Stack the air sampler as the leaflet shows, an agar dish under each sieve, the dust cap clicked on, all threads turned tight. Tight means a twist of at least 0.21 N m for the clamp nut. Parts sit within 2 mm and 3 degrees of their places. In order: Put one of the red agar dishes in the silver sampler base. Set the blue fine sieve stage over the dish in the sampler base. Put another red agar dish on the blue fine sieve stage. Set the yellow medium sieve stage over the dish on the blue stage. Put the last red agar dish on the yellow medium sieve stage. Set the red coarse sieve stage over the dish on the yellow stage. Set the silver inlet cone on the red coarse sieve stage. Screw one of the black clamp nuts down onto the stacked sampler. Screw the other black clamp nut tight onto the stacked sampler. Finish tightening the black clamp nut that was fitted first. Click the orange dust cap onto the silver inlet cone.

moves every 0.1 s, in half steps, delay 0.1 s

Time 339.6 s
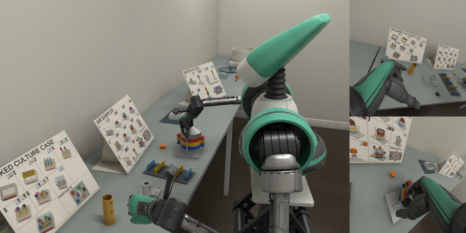C521 R512668631500600500461500592032t520507626i515565625m506543573r490541565l478540558e606618625 L480640448515557581598500482068t515509624i515397625m506456574r490460566l479461560e567658412

Rl501499501
Rt499508499
Rt499508498
Rt499509498
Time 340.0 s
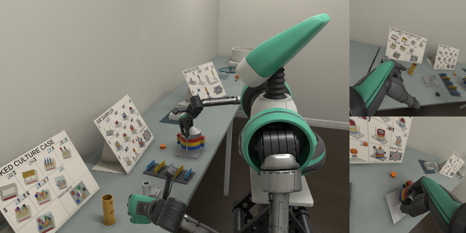C521 R512668630500600500461500592016t516523625i515565625m506543574r490540566l479539560e606618625 L479640448515557581598500482068t515509624i515397625m506456574r490460566l479461560e567658412

R499500503t499509498
Rt499509498
Rt499510498
R499498503t499510498
Rt499511498
Rt499503498i500507500
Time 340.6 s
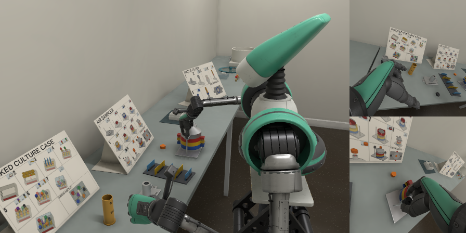C521 R512668630500600500461500592014t516526625i515565625m506543574r490540566l479539560e606618625 L479640448515557581598500482068t515509624i515397625m506456574r490460566l479461560e567658412

Rt498500498i500509500
Rt498499498
Rt498499499
Rt498499500
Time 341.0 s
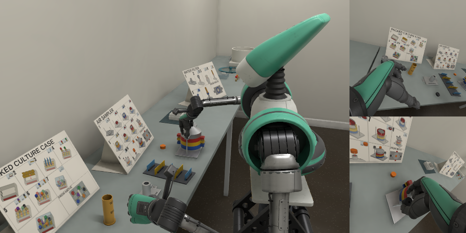C521 R512668630500600500461500592021t515523623i515574625m506543574r490540566l479539560e606618625 L479640449515557581598500482068t515509624i515397625m506456574r490460566l479461560e567658412

hold
Rt499499500
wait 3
R511500498500530500500t500499501i499497501
R519498497502550499500t501509499i501491499m500500499r500500499l500500499
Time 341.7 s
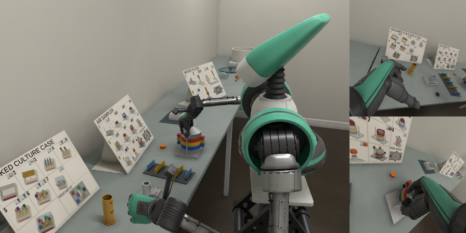C521 R512668631500600500463500593023t514520624i515574625m506543574r490540566l479539560e606618625 L479640449515557581598500482068t515509624i515397625m506456574r490460566l479461560e567658412

R512498497502510499500t503525494i503476494m500500497r500500497l500500498e503524491
R505502497499452498500t504537487i505466486m500500497l501500497e553554467
R506502501497418499500t500495501i499508501m500500502r500500501l500500501
R507502503498402501500t499491502i498510502
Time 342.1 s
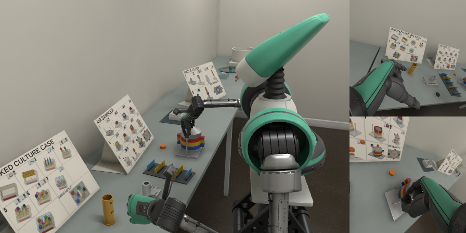C521 R514668630500600499450501586011t516528623i518565624m506543572r490540564l479539558e612624621 L479640448515557581598500482068t515509624i515397625m506456574r490460566l479461560e567658412

R507502503498394501500t498491502i497510502
R502498503499392503500t499495501i498505501e551488483
R498496501499392503500t500500499i500499500
R497494499499394503500t500502499
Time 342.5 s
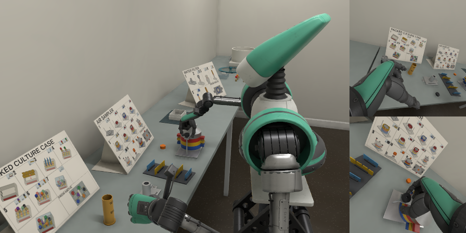C521 R516668630501600500407501536024t515520625i515574626m507543574r490540566l479539560e621624617 L479640449515557581598500482068t515509624i515397625m506456574r490460566l479461560e567658412

R496494501498396504500
R497494502498394504500
R497494499498392504500
R496494498498392504500e427448541
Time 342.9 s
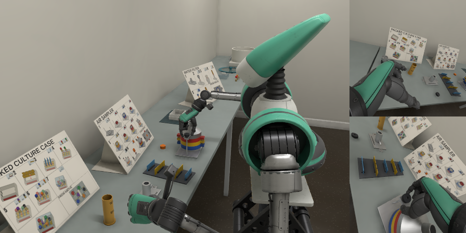C521 R516668630501600501408501460021t515522624i515572626m507543574r490540566l479539560e618619621 L479640449515557581598500482068t515509624i515397625m506456574r490460566l479461560e567658412

R494496499498398501500t500503500i500494499
R496494501500414500500t500504500
R497494502501428502500i500495500
R497496502501440502500t500504500i500497500e412376512
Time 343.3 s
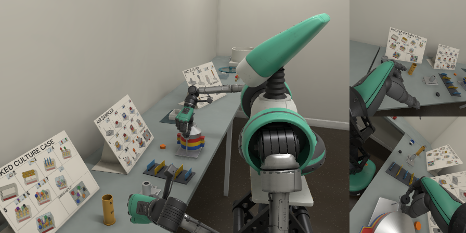C521 R515668630500600500456500410016t515525624i515567625m507543574r490540566l479539560e601605629 L479640449515557581598500482068t515509624i515397625m506456574r490460566l479461560e567658412

R496496501501464502500t500501500i499500500
R498500497498494501500t501511498i502488497m500500498r500500499l500500499
R506500501498530501500t502523493i504477492m500500497r500500497l501500497
R507502500499558498500t503524491i504477491m500500497e585620491
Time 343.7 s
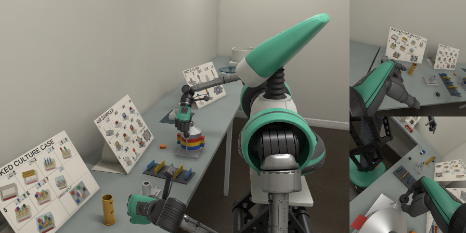C521 R515668630500600500472500404010t515529624i516565625m507543573r490540565l478539559e590589631 L479640448515557581598500482068t515509624i515397625m506456574r490460566l479461560e567658412

R505504497499572498500t503516495i502481494m500500497r500500497l501501497
R509504499499588498500t506518494m500500497r500500497l501501497e587602464
R507504500499602498500t508519494i502481493m500500497r500500497e588574459
R507506500501608497500t508519494i503482494m500500497r500500497l500500498
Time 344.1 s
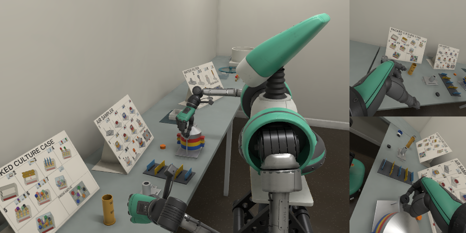C521 R515668630500600500424500435009t511530623i515563625m507543569r490540561l479540555e607612626 L479640449515557581598500482068t515509624i515397625m506456574r490460566l479461560e567658412

R506506498502608499500t508515496i503485495m500500497r500501497l500500498
R508508497502608499500t507512497i502488496m500500497l500500498e550544460
R507508496500606500500t507509498i501491497m500500497r500501498l500501498e528542467
R504508495500606500500t506507499i501491498e507530481
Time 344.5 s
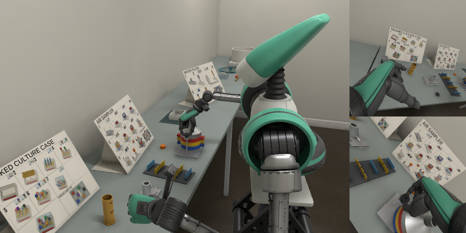C521 R515667631500600500401500517009t513530623i515565625m507543565r491541558l479540552e622624617 L479640449515557581598500482068t515509624i515397625m506456574r490460566l479461560e567658412

R501508494501608497500t506511497i502485496m500501498r499501499e483524497
R498506497502610499500t505517495i503479493l500501499e456514513
R497504495502610499500t505516495m500501499r499501499
R495504496502608499500t505516495i503483494r500502499
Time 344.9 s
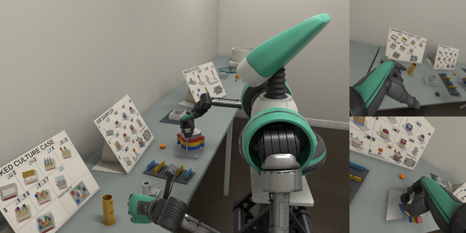C521 R515668630500600499442501582009t514530623i515564625m507544563r490542556l478541551e614627619 L480640449515557581598500482068t515509624i515397625m506456574r490460566l479461560e567658412

R494502499504602499500t504512497i502487496r500501499
R496500501504568499500t502505499i501495499r500500501e435486521
R496502501503522501500t501500500i500501500r500499501
R496504501498466501500t502500500i500502500e533512488
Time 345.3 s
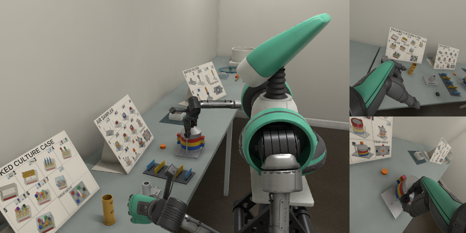C521 R515668630500600500486500599011t512528624i515564625m507545563r490542556l478542551e602625623 L479640448515557581598500482068t515509624i515397625m506456574r490460566l479461560e567658412

R497504499496420501500t502500500i500502500
R503500501498398501500t502499500i500501500
R503498501499392503500t501498500i500502500
R501498502499392503500i500503500
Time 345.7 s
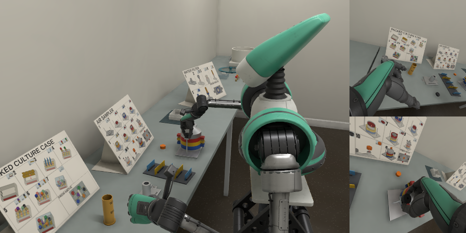C521 R515668630501600499435501576014t514527624i515568625m507545563r490542557l478542551e614626619 L479640449515557581598500482068t515509624i515397625m506456574r490460566l479461560e567658412

R500496500499392503500i500502500e538480492
R498496501498394504500i501500500
R498494501498396504500i500499500
R498494501498396504500t500499500m500499503r500499502l500499502
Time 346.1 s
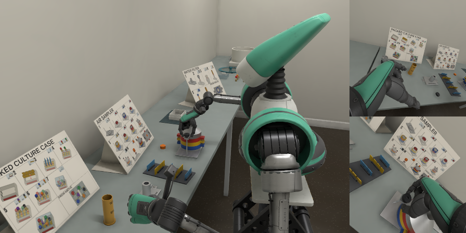C521 R515668630501600500400501507017t515525624i515570625m507545563r490542557l478542551e622623617 L479640448515557581598500482068t515509624i515397625m506456574r490460566l479461560e567658412

R498494501498394504500t500498500i500501500m500499506r500499504l501497503
R496496501499392503500r500499504
R494496499499394503500t501500500i500499500m499500508r500499507l501499507e419438544
R497496499500410500500t501504500i500497500l500500506
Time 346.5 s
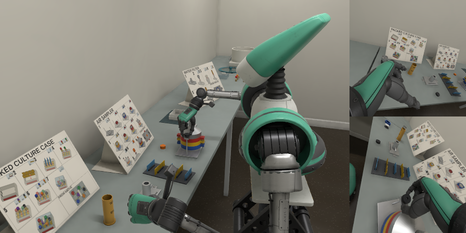C521 R515668630500600500424500435018t514524624i515570625m507544569r490540561l479539554e612617623 L479640449515557581598500482068t515509624i515397625m506456574r490460566l479461560e567658412

R498494501500434500500r500500504
R498496501501446502500i500496500m500500502
R498496501501450502500t500501500i500499500e421372511
R497496499501464502500t501514496i502487496m500500499r500500498l500500499
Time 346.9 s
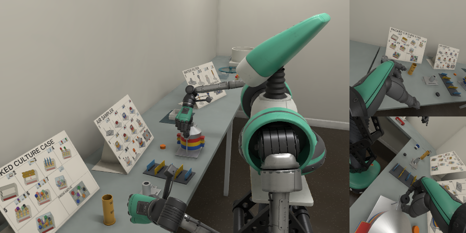C521 R515668630500600500465500406014t515527624i515568625m506543574r490540566l479539560e597599630 L479640449515557581598500482068t515509624i515397625m506456574r490460566l479461560e567658412

Rt503529489i505470488m500500497r500500497l501500497
R502500499497512499500t505538482i507462481m500500497r500500497e524530503
R506502498497540499500m500500497r500500497l501501497e569598500
R506502498499558498500t507537482i502465482m500500497r500500497e589624486
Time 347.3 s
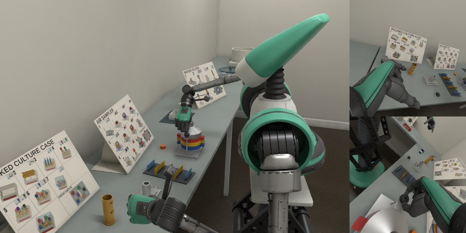C521 R515668630500600500468500405008t513530623i518564624m506543571r490540563l479539557e591590631 L479640449515557581598500482068t515509624i515397625m506456574r490460566l479461560e567658412

R504502499500572500500t508536483i505467484m500500497r500500497l500500498
R504504499499588498500t507531487i504472488m500500497r500500497l500500498e584590464
R504506499499602498500t507525491i504477491m500500497l500500498
R506506498501608497500t506519494i501481494m500500497r500501497l500501498
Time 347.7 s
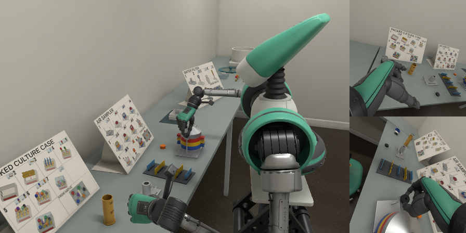C521 R515668631500600500422500438008t512531623i518565625m506543567r490540559l479540554e609613626 L479640449515557581598500482068t515509624i515397625m506456574r490460566l479461560e567658412

R506506498502608499500t508517495i499483495m500500497l500501498e563538461
R503508498500606500500t508516495i501484495m500501498e543540464
R503510498500604500500t505512496i502487496m500501498r499501499l500501499e523534473
R502510496501606497500t503511497i501488497m500501499e500528486
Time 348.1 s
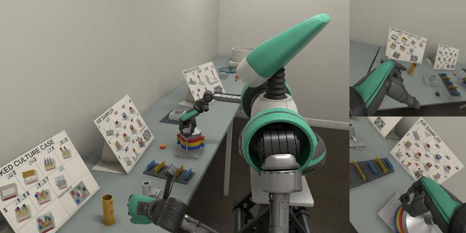C521 R515667631500600500401500512009t516531623i515566625m506544564r490541557l478541552e621622618 L479640448515557581598500482068t515509624i515397625m506456574r490460566l479461560e567658412

R499510496501608497500t503513497i502485496r500502499
R498508497502610499500t503521493i504477492
R496508498502608499500t503524491i504475490
R497508499503606498500t503525491i504475491
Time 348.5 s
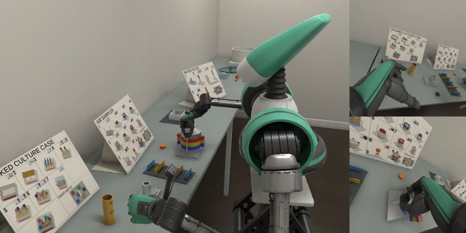C521 R515667630499600499438500578010t516530623i515565625m506545563r490543556l478541551e617627617 L479640448515557581598500482068t515509624i515397625m506456574r490460566l479461560e567658412

R497506502503596498500e409482534
R498504504503560498500
Rt506524491i504478492
Rt506520493i503482494
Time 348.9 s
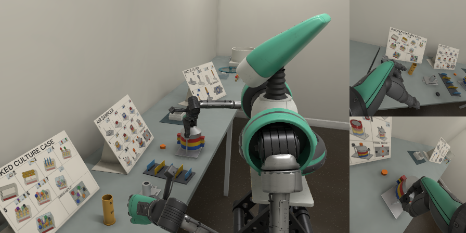C521 R514667630500600501488499599010t514530624i515564625m506545563r490543556l478541551e602625623 L479640448515557581598500482068t515509624i515397625m506456574r490460566l479461560e567658412

Rt506517495i502486496
Rt503511498i501491498
Rt500504499i500497499
R497508502499488498500t499500500i500501500
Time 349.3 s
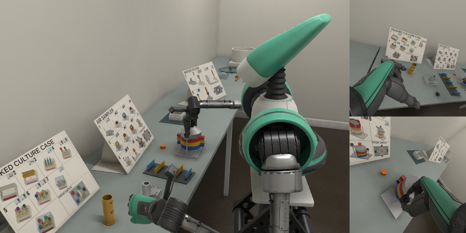C521 R514667630500600500488500599012t515528624i515565625m506545563r490543556l478541551e601625623 L479640448515557581598500482068t515509624i515397625m506456574r490460566l479461560e567658412

R498508501497450499500t499500500e548508485
R502506499497414499500t500499500i500502500e582514472
R506502501498396501500t500499499i500503500
R506498501499392503500t500497499i500504500
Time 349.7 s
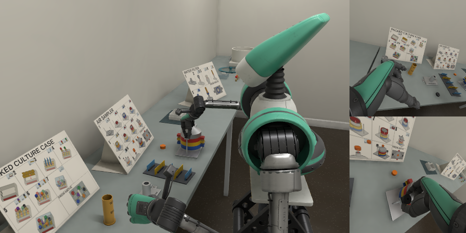C521 R514669630501600499448501585015t514526624i515567625m506545563r490543556l478541551e610626620 L479640449515557581598500482068t515509624i515397625m506456574r490460566l479461560e567658412

R503496501499390503500i500503500e557488481
R500496500499390503500t500498500i500501500
R496496501499394503500t500498500m500499503r500499502l500499501
R496496501498396504500m500499505r500498503l500499504
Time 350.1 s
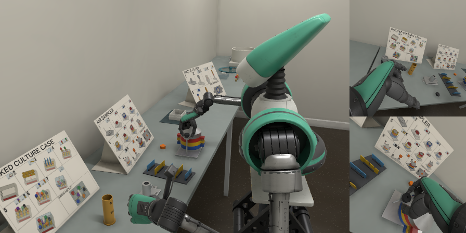C521 R516668630501600500403501523019t514524623i515571625m506545563r490543556l478541551e622624616 L479640448515557581598500482068t515509624i515397625m506456574r490460566l479461560e567658412

R498496501498394504500
R498496501498392504500t500499501m500500505r500498503l501499504
R496496498498392501500t501500501i500501501m500500502r500498503l501499504e429452542
R496496498498396501500t501501501i500499501m500500506r500500507l501499504
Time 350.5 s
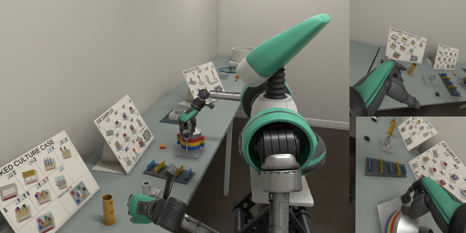C521 R515669630500600500415500448020t514522624i515571625m506543569r490540560l478540556e615619622 L479640449515557581598500482068t515509624i515397625m506456574r490460566l479461560e567658412

R496494501499416503500t501505500i500496500
R497494502501436502500t500505500i500494500
R500496500500446500500t500505500e431382519
R498496501500452500500t501510498i502489497m500500499r500500499e420370510
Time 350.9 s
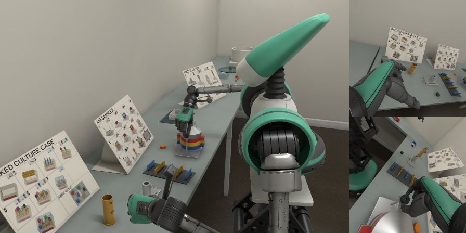C521 R515668630500600500463500407014t515526624i515566626m506543574r490540566l479539559e596598631 L479640449515557581598500482068t515509624i515397625m506456574r490460566l479461560e567658412

R496498501501468502500t502519494i503481493m500500497r500500497l500500498
R495500496500488500500t501513496i503483495l501500497
R502500499500520500500t500517495i502483495m500500497r500500497e537544502
R506500498498546501500t500524492i503477492m500500497r500500497l501500497e583608498
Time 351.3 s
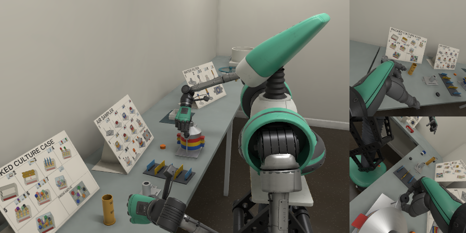C521 R515668630501600500474501403010t516529624i516565625m506543571r491540564l479539557e589588631 L479640449515557581598500482068t515509624i515397625m506456574r490460566l479461560e567658412

R506502498498560501500t501523492i503478492m500500497
R504502499499574498500t503520494i503483494m500500497r499500497l500500498
R503504501499592498500t505514496i502486496m500500497r499500497l500500498
R503504501499604498500t506511497i501490497m500500497l500500498e582558460
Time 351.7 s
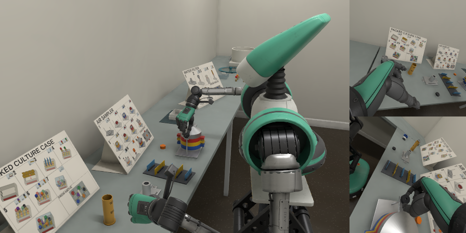C521 R515668630500600500432500427010t512529624i515564625m507543568r490540560l479539554e605610628 L479640449515557581598500482068t515509624i515397625m506456574r490460566l479461560e567658412

R504506499501608497500t506508498i501493498m500500497r500501497l500501498
R504506499502606499500t505506499i501495499m500501498r500501498e556538461
R504506499502604499500t503507499i501493499r500502499l500501499e538544463
R502506499502604499500t502510498i502488497l500501500
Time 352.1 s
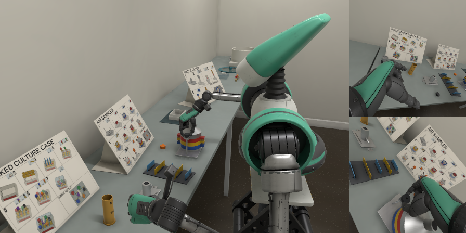C521 R515668630500600500400500497011t516529624i515566625m507544564r490541557l479540552e620620619 L479640448515557581598500482068t515509624i515397625m506456574r490460566l479461560e567658412

R502508499502606499500t502512497i502485496m500501499r500502499l500501500
R500506500502608499500t501509498i501488497l500501499
R500506500501608497500t501507498i501490497
R498506501502608496500t501506499i501491498
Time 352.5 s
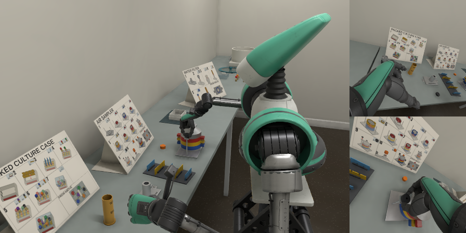C521 R515667630499600499427500568011t516529624i515565625m507545563r490543556l478541551e620626616 L479640448515557581598500482068t515509624i515397625m506456574r490460566l479461560e567658412

R498506501502606496500t501505499i501493499e408492535
R501504502503588498500t501504499i500496499e415488527
R502502503502548496500t501502500i500500499
R503504501501498497500t501500500i500501500e497500499
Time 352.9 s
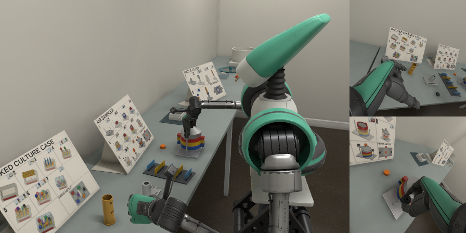C521 R514668630498600500485500599013t514527624i515565625m507545563r490543556l478542551e604625623 L479640449515557581598500482068t515509624i515397625m506456574r490460566l479461560e567658412

R503504501499444498500i500502500e552508485
R504504499499408498500t501499499i500503500
R506502501499394498500t500498499i500503500
R503500501500390500500t500497499i500504500e572496471
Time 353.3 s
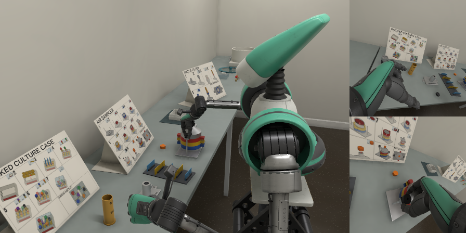C521 R515668630500600500444500583016t515526624i515568625m507545563r490543556l478542551e611626620 L479640449515557581598500482068t515509624i515397625m506456574r490460566l479461560e567658412

R503498501498390501500t500497500
R500496500499392503500m500499505r500499504l500499501
R500498500498394504500t500499501m500498507l501498505
R498496501498394504500m500498507r500497504l500499504
